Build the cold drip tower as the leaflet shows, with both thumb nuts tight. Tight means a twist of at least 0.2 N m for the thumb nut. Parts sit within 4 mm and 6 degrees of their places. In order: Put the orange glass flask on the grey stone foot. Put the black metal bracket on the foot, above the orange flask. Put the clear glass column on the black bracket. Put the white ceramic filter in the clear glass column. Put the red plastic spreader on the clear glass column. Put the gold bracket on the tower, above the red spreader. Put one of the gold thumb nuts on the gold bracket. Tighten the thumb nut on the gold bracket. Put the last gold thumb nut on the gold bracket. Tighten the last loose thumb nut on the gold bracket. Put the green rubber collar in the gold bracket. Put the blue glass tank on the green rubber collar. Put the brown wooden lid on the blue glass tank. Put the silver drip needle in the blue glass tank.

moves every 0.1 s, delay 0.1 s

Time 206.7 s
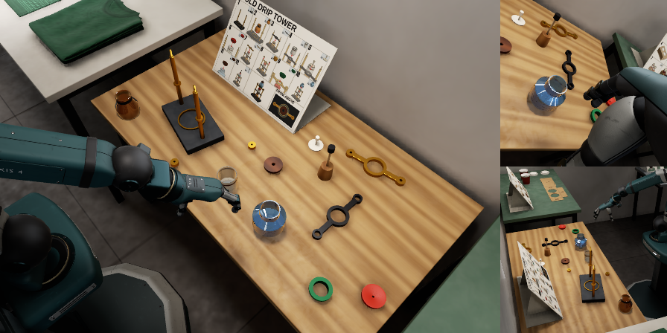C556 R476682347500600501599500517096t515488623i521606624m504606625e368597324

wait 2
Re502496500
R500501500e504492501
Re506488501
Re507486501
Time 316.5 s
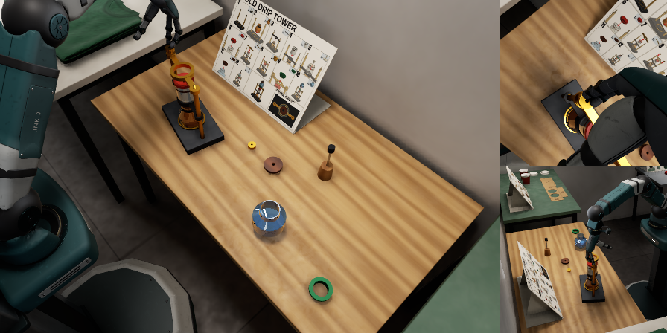C556 R433664470453581464563559550096t515488623i524606624m505606625e410595389

R495504516499559501500
R499505517499559501500m503505500
R503505517499559501500m503504500
R506505516499559500500
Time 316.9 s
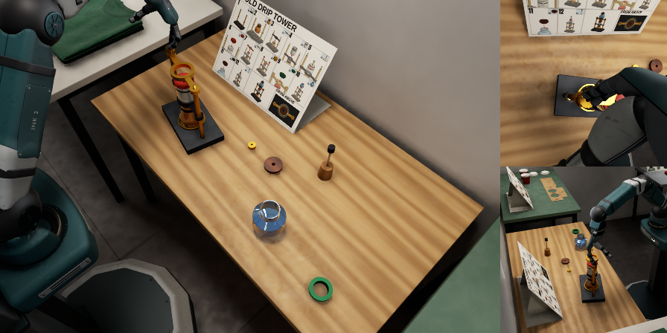C556 R431664478442580514578560482096t515488623i524606624m506608625e409595389

R509505514500559500500
R512505512500559500500m502503500
R515505509500559500500
R515505506501555500500
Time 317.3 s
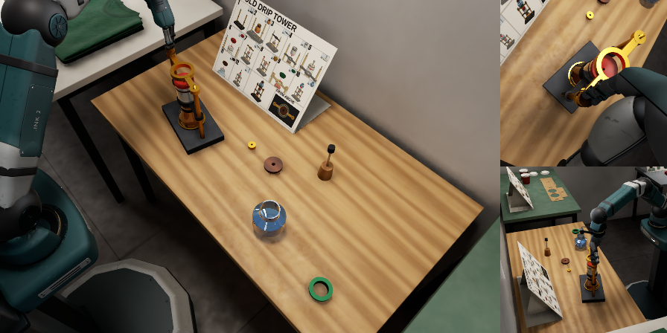C556 R436664485473580553535560428096t515488623i524606624m507608625e408598392

R510505504501534499500
R504505503501512500500m501502501
hold
hold
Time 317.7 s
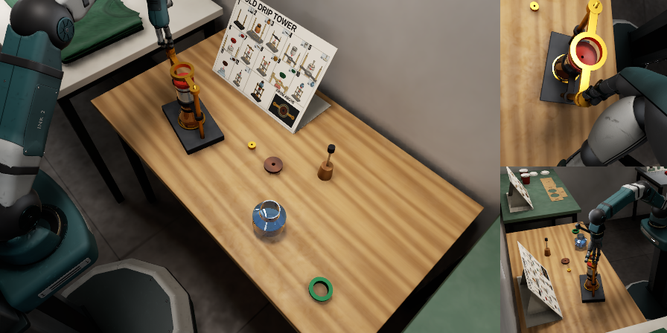C556 R441664486504581559494559419096t515488623i524606624m507607625e409601395

Rm500503500
R501504502m500503500
R502500502
R501495502502498499500m500503500
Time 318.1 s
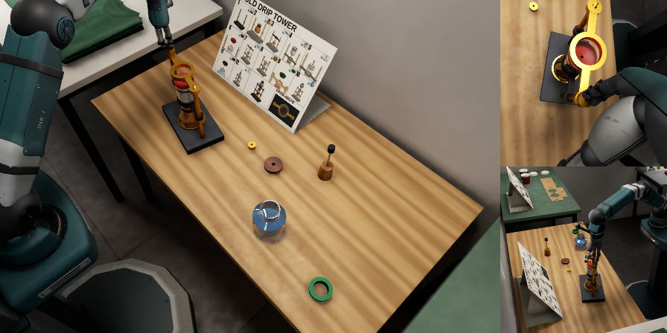C556 R441664486504581559494559419096t515488623i524606624m507606626e409601395

R498494502502489500500
R494495500501476500500m500499500
R489497498501460500500m499498500
R486499495501448500500m499497500
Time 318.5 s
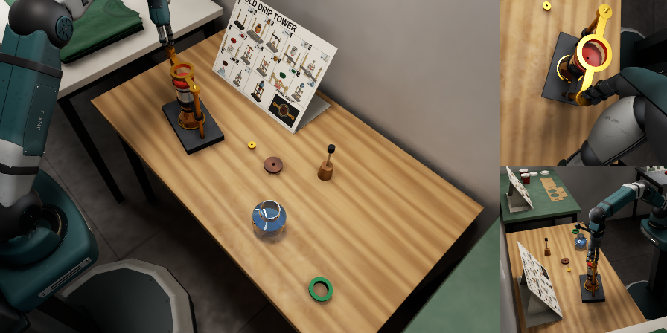C556 R440662487493580559509560420096t515488623i524606624m507609626e409600394

R486500492500443500500
R489500489500441500500
R491500487500441500500
R494499484500442500500
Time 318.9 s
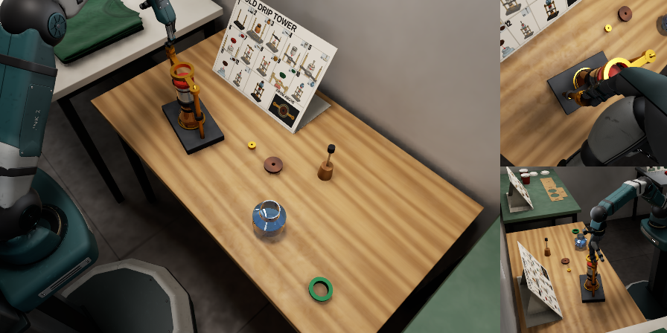C556 R433662483451580535565560454096t515488623i524606624m506606626e408596391

R498500483500441500500
R502500483500441500500
R505500484500441500500
R508500486500441500500
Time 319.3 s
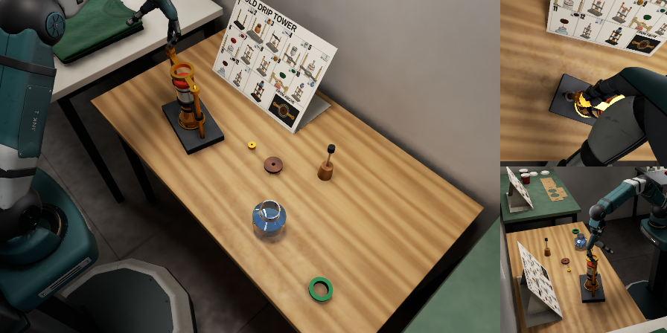C556 R431662474442580484577560521096t515488623i524606624m506606626e409594389

R510500488500442500500
R513500491500442500500
R516500494500441500500
R516500497499441500500
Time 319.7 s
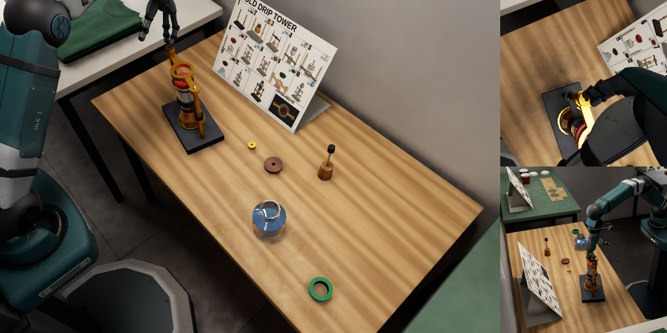C556 R437662467476580446533560573096t515488623i524606624m506606626e411596390

R516500501499441500500
R516500504500441500500
R515500507500441500500
R512500510500442500500
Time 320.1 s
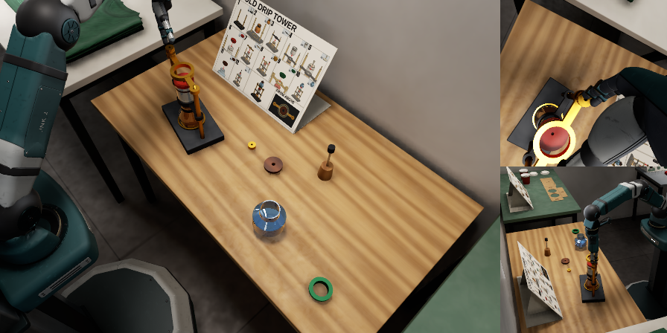C556 R446662467528580447463560571096t515488623i524606624m506606626e412600393

R509501513500442500500
R506500515500441500500
R503499516500441500500
R499500516500441500500
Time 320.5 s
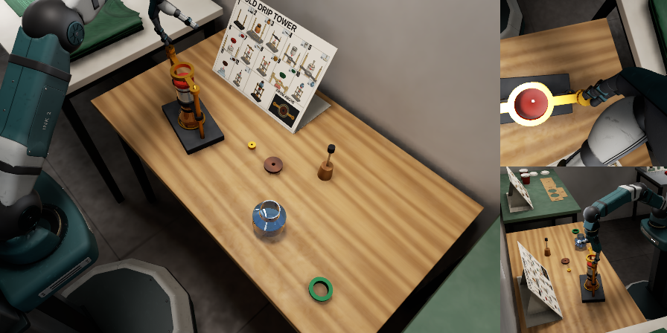C556 R451662474559580488422560517096t515488623i524606624m506606626e412603396

R496500515500442500500
R493500514500444500500
R493502510500455500500
R494505506500468500500
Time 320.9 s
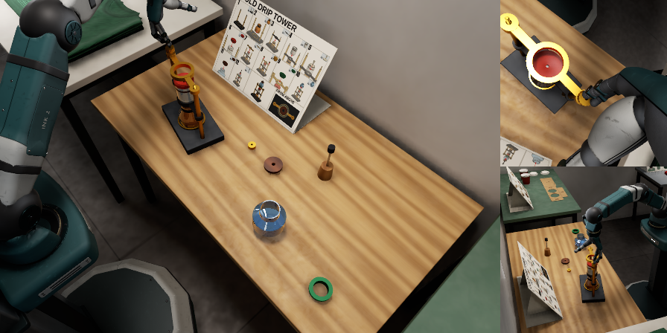C556 R449662483547580537438560450096t515488623i524606624m506606626e411603396

R496507503500483500500
R499507500500498500500
R505505496500524500500
R510504491500547500500m500502500
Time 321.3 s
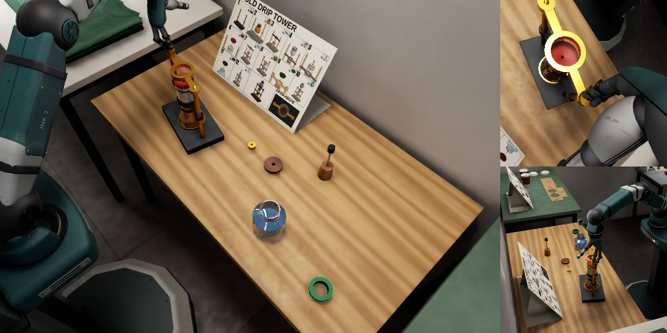C556 R447664485535580549454560434096t515488623i524606624m506605625e410602396

R510504488500558500500
R507504486500559500500m501503500
R504504484501560500500m501504500
R501503484501560499500
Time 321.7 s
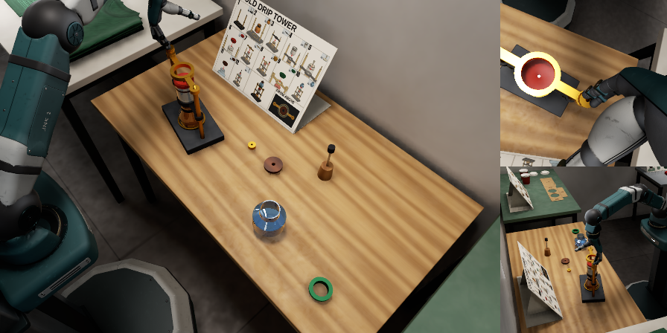C556 R451664478559580511421560485096t515488623i524606624m506604625e412605397

R497504484500560500500m501505500
R493504486500560500500
R490504487500560500500m500505499
R488503490499560500500m500506499
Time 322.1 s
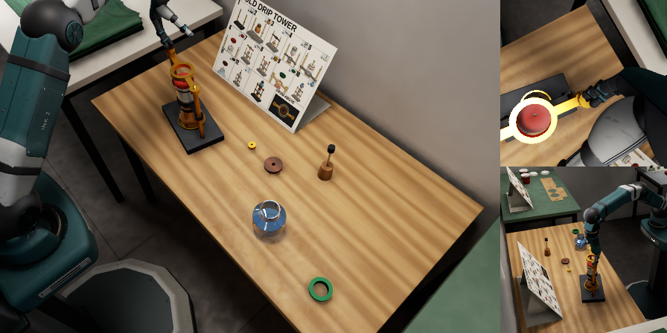C556 R449664470546580462439560552096t515488623i524606624m506604626e412602395

R486504493499560501500m500506499
R485504497499560501500m501506500
R484504499499560501500
R485504503499559501500m501506500
